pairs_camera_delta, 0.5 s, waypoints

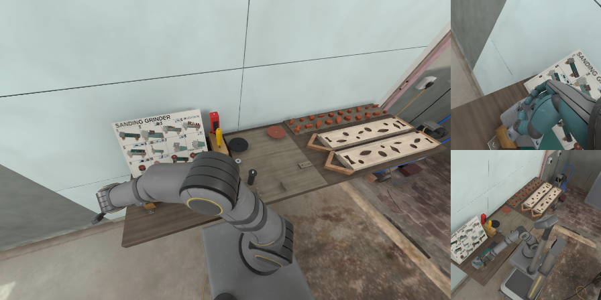R -364 187 591, 0 65 76, -57 -62 54, 9, tips 15 24 90, 15 54 91, 5 36 63. Base. Camera 675, 0 -65 -76

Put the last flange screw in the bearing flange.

position x=-1 y=+3 z=+4 rotation rx=+0.0 ry=+0.3 rz=+0.4 grip=+1 thumb thumb_x=+0 thumb_y=+0 thumb_z=+0 index index_x=+0 index_y=+0 index_z=+0 middle middle_x=+0 middle_y=+1 middle_z=+0 | base forward=+0 left=+0 turn_left=+0.0
